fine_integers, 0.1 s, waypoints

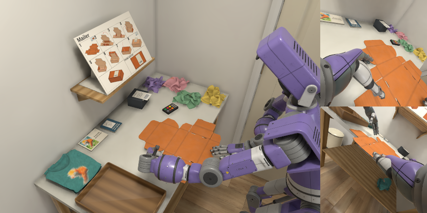R 276 -9 768, 15 4 -99, 95 27 16, 29, tips 55 104 74, 27 143 97, 5 153 102, -18 145 98. L 572 205 849, -41 -71 -57, -91 30 27, 96, tips 15 12 123, 21 -106 124, 3 -106 126, -12 -107 122. Base. Camera 143 932 1875, 41 -65 -64, -85 -53 1
27616,-913,76768,18385,24249,1931,2944,5527,10368,7418,2668,14323,9721,451,15300,10190,-1752,14486,9752,57246,20513,84863,14180,-16931,4016,9600,1537,1179,12296,2114,-10566,12424,346,-10619,12562,-1249,-10689,12155,0,0,0

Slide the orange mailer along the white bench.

28293,272,76811,18403,24287,1804,2915,5651,10398,7447,2663,14275,9718,461,15395,10125,-1745,14420,9815,58059,21073,85400,15017,-13579,4306,9600,1538,1196,12291,2106,-10509,12462,307,-10693,12622,-1249,-10689,12155,65,-70,9
